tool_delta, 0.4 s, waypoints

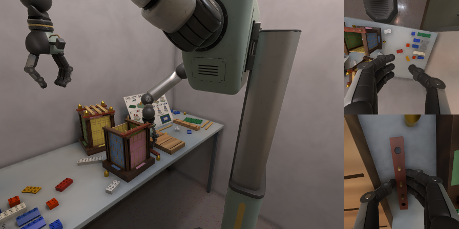R -121 586 973, 1 100 -1, -70 0 -72, 21, tips 0 -21 145, 23 17 147, 0 18 146, -23 18 146. L -379 112 565, 0 100 1, -57 1 -82, 31, tips 0 25 145, 23 -23 147, 0 -23 147, -23 -24 147. Base. Camera 604, 1 34 94, 100 -4 0

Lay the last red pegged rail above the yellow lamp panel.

R500500481500500500484t500506498i500498499m500498499r500497499 L500500500500500500499t500501500i500501500m500501500r500500500 B500500500
